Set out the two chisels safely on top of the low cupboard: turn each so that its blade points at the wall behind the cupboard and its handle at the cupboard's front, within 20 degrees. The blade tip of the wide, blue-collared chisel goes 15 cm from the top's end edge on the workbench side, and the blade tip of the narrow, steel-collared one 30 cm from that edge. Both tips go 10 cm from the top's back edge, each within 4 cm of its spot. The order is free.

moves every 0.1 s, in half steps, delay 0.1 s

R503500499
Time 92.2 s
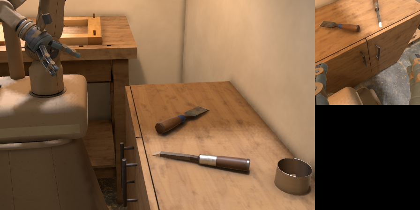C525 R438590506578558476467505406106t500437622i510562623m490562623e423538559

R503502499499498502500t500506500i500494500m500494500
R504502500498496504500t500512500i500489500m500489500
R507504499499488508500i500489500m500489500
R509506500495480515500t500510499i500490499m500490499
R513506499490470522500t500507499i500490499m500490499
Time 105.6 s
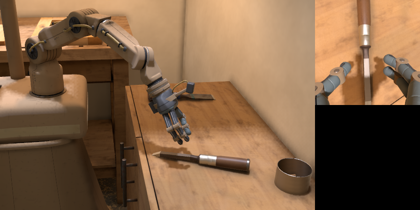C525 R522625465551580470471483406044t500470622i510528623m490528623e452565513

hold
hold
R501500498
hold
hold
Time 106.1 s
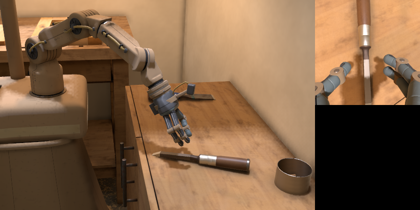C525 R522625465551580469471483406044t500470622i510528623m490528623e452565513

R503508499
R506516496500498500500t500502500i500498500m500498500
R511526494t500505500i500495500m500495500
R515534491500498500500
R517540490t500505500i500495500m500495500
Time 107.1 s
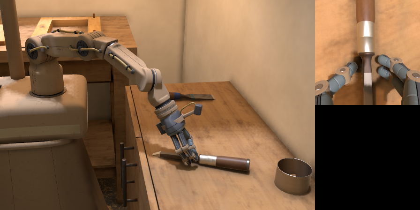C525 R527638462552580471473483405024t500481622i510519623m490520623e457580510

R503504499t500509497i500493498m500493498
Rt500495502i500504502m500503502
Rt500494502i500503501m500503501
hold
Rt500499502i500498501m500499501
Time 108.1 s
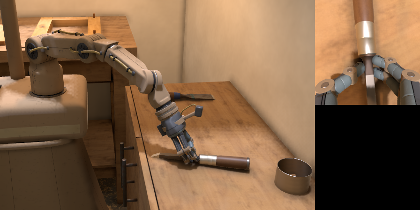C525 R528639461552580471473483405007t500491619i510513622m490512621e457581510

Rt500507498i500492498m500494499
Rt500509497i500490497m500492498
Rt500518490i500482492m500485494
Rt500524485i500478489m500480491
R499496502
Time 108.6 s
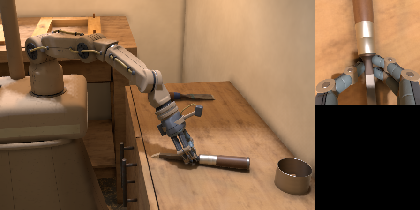C525 R528639462552580471473483405007t500490620i510512622m490511622e457581510

R497488503t500524484i500477488m500479490
R490470507t500522487i500479490m500481492
R483454510t500523486i500478489m500481491
R478444510t500524485i500477488m500480490
R480446511
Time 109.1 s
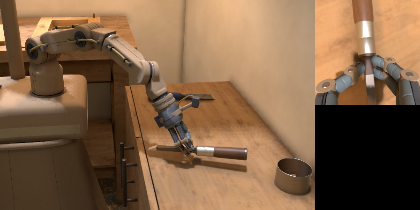C525 R524630464552580471473483405007t500490620i510512622m490511622e454570512

R485458509
R490472507
hold
hold
R500498500
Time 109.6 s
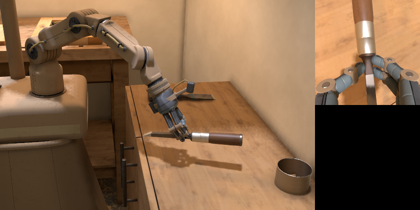C525 R522624465552580471473483405007t500491620i510512622m490511622e452564513

hold
hold
R500498504500502500500
R499498508499506502500
R498496514499512502500
R496492523501518503500
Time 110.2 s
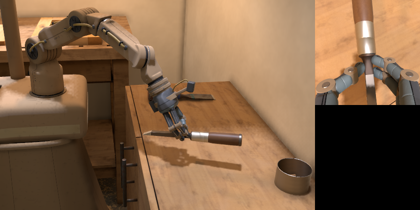C525 R522624467550581468469482407006t500491620i510512622m490511622e452563515

R495488535501524503500
R496488542501530503500
R498488549502534501500
R497490556503536499500
R495492559501542498500
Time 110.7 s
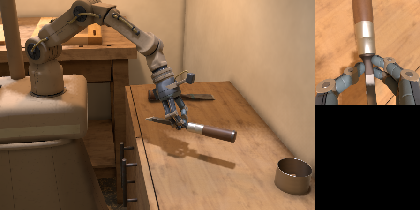C525 R520621478538582457444483419006t500491620i510512622m490511622e453557524

R492496562501550498500
R490500566501556498500
R487502569498560499500
R486508570498560499500
R485516572498558499500
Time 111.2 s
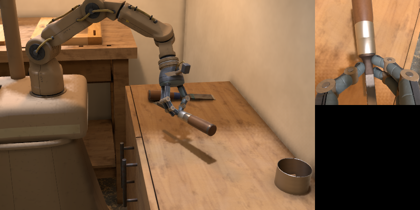C525 R517621496513580442411483457006t500491620i510512622m490511622e459560537

R487530569500550500500
R490542561500540500500
R493548545503528499500
R494548528503516499500
R496542514
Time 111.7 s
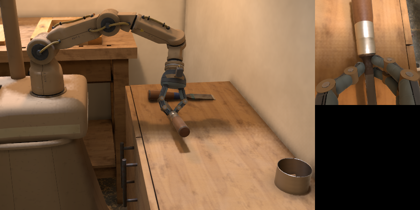C525 R514632510494580440402484488006t500491620i510512622m490511622e466572544

R498534504502502501500
R500526500
R501520498
R501512498
R499506497t500518490i500482492m500484493
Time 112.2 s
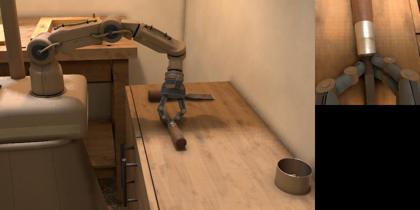C525 R514638511493580441402484489006t500491620i510512622m490511622e467576544

Rt500507497i500494498m500494498
R500504500t500499500i500501500m500501500
Rt500499500i500501500m500502501
Rt500499500i500502500m500503501
Rt500499500i500502500m500503501
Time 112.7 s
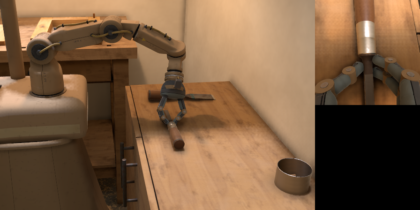C525 R514639511494580441402484489011t500488621i510514623m490511622e467576544

Rt500497500i500504500m500506501
Rt500496500m500507501
Ri500502500m500507501
Rt500499500m500507501
R499502497m500506501
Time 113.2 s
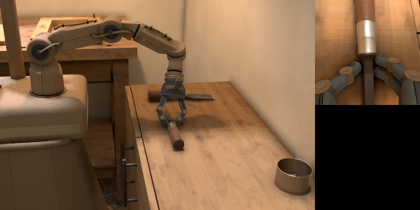C525 R514639511494580441402484489018t500484621i510517623m490516622e467576544

Rm500505501
hold
hold
R500492500t500493501i500506500m500508501
R501478503t500485501i500511500m500514501
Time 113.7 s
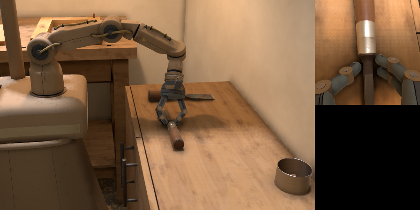C525 R514638511493580441402484489021t500484621i510518623m490521623e467576544

R501460507t500487501m500509500
R501446512m500504500
R501446512502496501500
R501454507505492504500
R499470502508482506500
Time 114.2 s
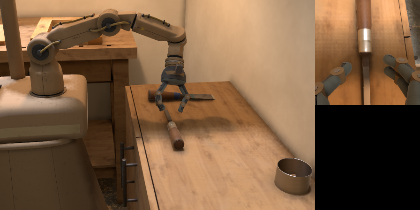C525 R514625514494581442403483486043t500471622i510528623m490529623e465570545

R499484497514472508500
R497492497519462511500
R498494495521450512500
R499494493522438510500
R499494493521430507500
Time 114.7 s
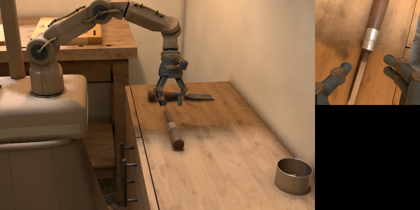C525 R514623513508590457419480445043t500471622i510528623m490529623e459558541

R496494494514424502500
R496494494507420499500
R496494494501420498500
R499496493493420497500
R499498493486422496500
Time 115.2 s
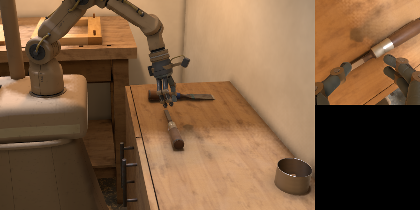C525 R514621512532592476478483404043t500471622i510528623m490529623e448548536

R498500495482424501500
R500500496479424504500
R501502494475424506500
R499502493474426508500
R501502494477426512500
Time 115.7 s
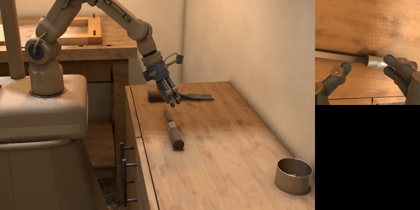C525 R514621511543589486546465418043t500471622i510528623m490529623e445546534

R501504494480426515500
R501506494484428517500
R501506494491428516500
R502506495498430514500
R502506495505434509500
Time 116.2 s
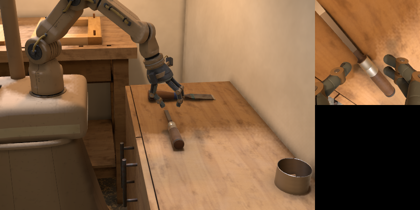C525 R514623510535594502590468470043t500471622i510528623m490529623e448550528

R501508494509438504500
R500508491512446499500
R501506494513454495500
R502504496511464494500
R502504496508474493500
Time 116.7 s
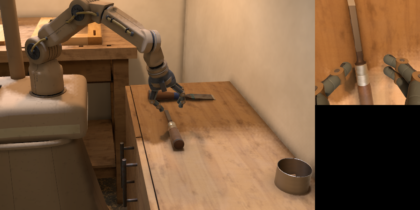C525 R513624509529592527594467511043t500471622i510528623m490529623e453559520

R499504497504484495500
R500502500503492497500
hold
hold
hold
R501510498500502500500t500505500i500496500m500495500
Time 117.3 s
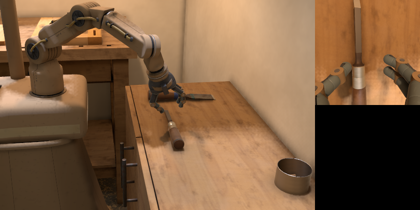C525 R513625509529590532592464517043t500471622i510528623m490529623e453561519

R501522498500506500500
R502536501499508502500i500496500m500495500
R504544502499508502500t500504500i500496500m500495500
R502544501t500504500i500496500m500495500
R500538500500502500500t500504500i500496500
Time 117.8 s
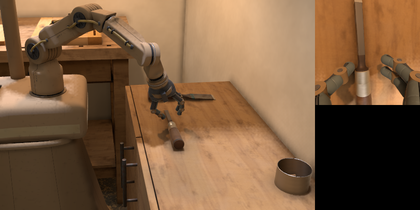C525 R514633509530590530593465512033t500476622i510524623m490523623e454563518

R501526498i500498500
R501514498t500511497i500492498m500491498
R500506500t500501500i500499500m500499500
R502504501t500507498i500494499m500493498
Rt500495502i500502501m500503501
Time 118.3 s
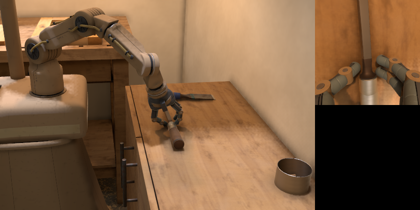C525 R514638509531590530593465512019t500484621i510518622m490517622e455564518

Rt500495502
Rt500498502i500500501m500500501
R500502500t500500501i500499500
R500506500t500508497i500492498m500491497
Rt500518492i500484495m500484494
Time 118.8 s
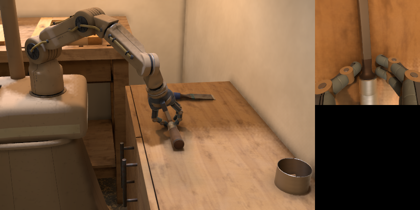C525 R514638509531590530593465512016t500486621i510517622m490516623e455564518

Rt500526485i500477490m500477489
Rt500518491i500485494m500484494
R500498500t500516492i500487495m500487495
R500494500
R503486499
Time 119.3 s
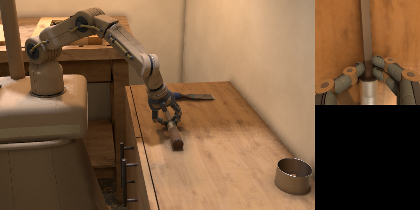C525 R514638510531590530593465512008t500490620i510512621m490511622e455564518

R501470498t500519490i500485494m500484493
R500456500t500522487i500483492m500482491
R500446500t500524485i500481491m500480490
R500446500
R500460500t500524485i500480490m500479490
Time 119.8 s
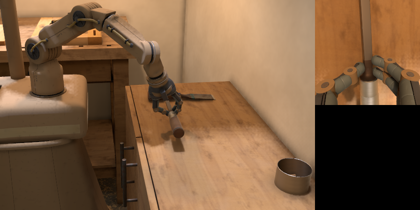C525 R514627509531590530593465512007t500490620i510512622m490511622e453560519

R500474500
hold
hold
hold
hold
R502496501500504500500
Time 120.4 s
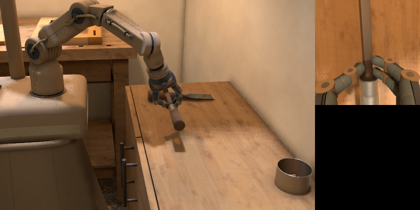C525 R514623509531590530593465512007t500490620i510512621m490511622e452559519

R505496502500510500500
R509494509500520500500
R516490514500532500500
R520486518502542501500
R524486520502550501500
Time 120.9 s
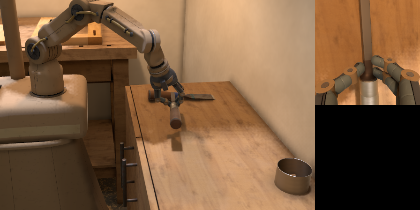C525 R517622512535590524593465494007t500490620i510512621m490511622e451556523

R524488520502554501500
R522490519502556501500
R522492519500554500500
R522492519500552500500
R524496520503550499500
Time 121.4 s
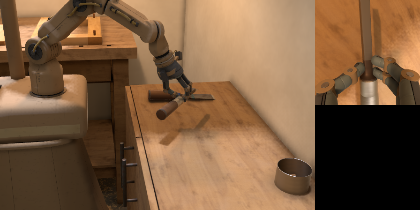C525 R523620517542591504579466449007t500490620i510512621m490511622e452552531

R528500521504550500500
R527504523504552500500
R527506523503554499500
R524510520503554499500
R520518518503552497500
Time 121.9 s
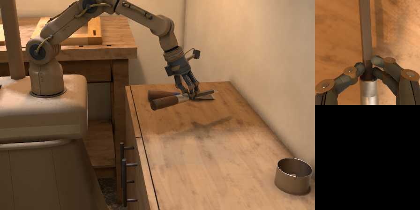C525 R530621522539591486546468417007t500490620i510512621m490511622e458557538

R517528516502546496500
R512536512502538496500
R508540506502524496500
R504540502501512498500
R500538500501506498500
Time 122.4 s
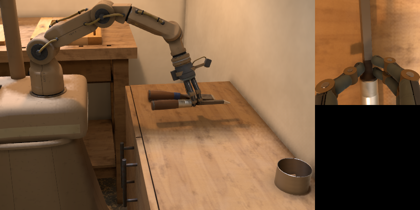C525 R534630525535590475515468406007t500490620i510512621m490511622e463565542

R498534499
R498526499
R501518498
R501510498
R498506499t500519490i500485494m500484493
